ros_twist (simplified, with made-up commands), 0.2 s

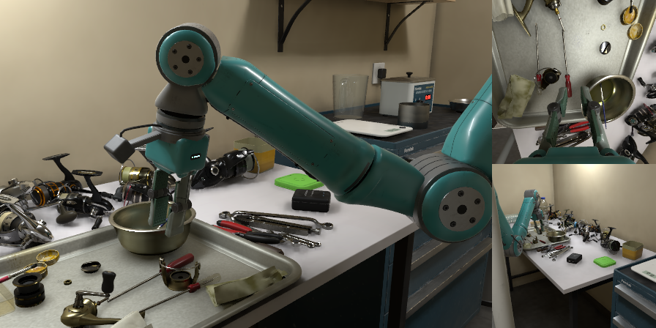R 719 446 85, 19 6 -98, 97 12 20, 23. Camera 199 799 327, 69 -68 -25, -70 -71 0

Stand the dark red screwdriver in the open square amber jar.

twist: {linear: {x: -0.002, y: -0.001, z: 0.004}, angular: {x: 0.00, y: 0.00, z: 0.00}}
gripper: {position: 0.023}
